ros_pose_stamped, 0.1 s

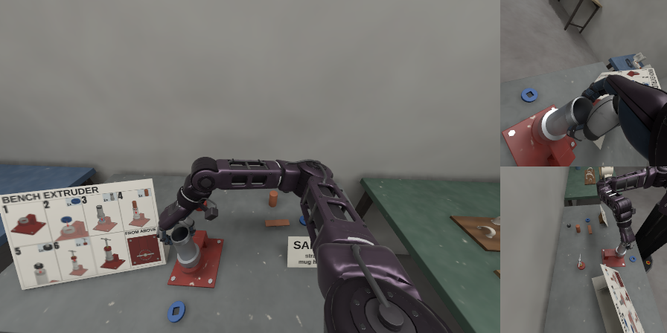R 430 -45 202, 0 0 -100, 25 97 0, 41, tips 13 10 105, 19 64 105, 5 63 105, -9 36 47, -19 35 43. Base. Camera 121 -54 615, 65 -47 -59, -58 -81 0
pose: {position: {x: 0.4301, y: -0.0447, z: 0.2020}, orientation: {x: 0.125, y: 0.992, z: 0.001, w: 0.001}}
gripper: {position: 0.0409}
thumb: {thumb_x: 0.0125, thumb_y: 0.0099, thumb_z: 0.1047}
index: {index_x: 0.0189, index_y: 0.0637, index_z: 0.1053}
middle: {middle_x: 0.0051, middle_y: 0.0630, middle_z: 0.1055}
ring: {ring_x: -0.0088, ring_y: 0.0360, ring_z: 0.0470}
little: {little_x: -0.0185, little_y: 0.0352, little_z: 0.0429}
base: {forward: 0.0000, left: 0.0000, turn_left: 0.000}

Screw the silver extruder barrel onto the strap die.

pose: {position: {x: 0.4303, y: -0.0443, z: 0.2009}, orientation: {x: 0.160, y: 0.987, z: 0.002, w: 0.001}}
gripper: {position: 0.0264}
thumb: {thumb_x: 0.0136, thumb_y: 0.0330, thumb_z: 0.1006}
index: {index_x: 0.0179, index_y: 0.0526, index_z: 0.1033}
middle: {middle_x: 0.0050, middle_y: 0.0539, middle_z: 0.1031}
ring: {ring_x: -0.0089, ring_y: 0.0363, ring_z: 0.0469}
little: {little_x: -0.0182, little_y: 0.0352, little_z: 0.0428}
base: {forward: 0.0000, left: 0.0001, turn_left: 0.000}
